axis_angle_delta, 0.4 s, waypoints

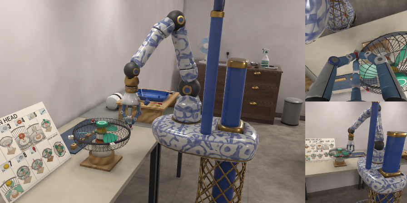R 293 209 177, 0 0 -100, 72 70 0, 12, tips 0 -9 146, 14 8 147, -15 8 147. Base. Camera -200 1497 682, 28 -92 -28, -95 -30 4

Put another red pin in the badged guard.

position: 0.0 0.0 -1.1; rotation: 0.72 -0.66 -0.23 0.9; gripper: 0.1; thumb: 0.0 0.6 -0.2; index: -0.7 -0.5 -0.4; middle: 0.8 -0.4 -0.3
